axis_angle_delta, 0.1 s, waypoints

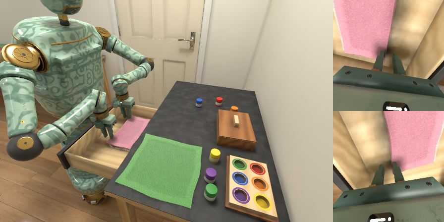R 331 -147 730, 6 0 -100, 100 0 6, 24. L 338 34 727, 7 1 -100, -100 1 -7, 24. Base. Camera 790 -645 1298, -24 79 -56, 95 30 1

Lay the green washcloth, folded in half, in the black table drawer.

right position: -0.4 0.0 0.6; rotation: -0.06 1.00 0.01 4.5
left position: -0.4 0.0 0.5; rotation: -0.02 1.00 -0.01 4.9
base: 0.0 -0.1 0.0
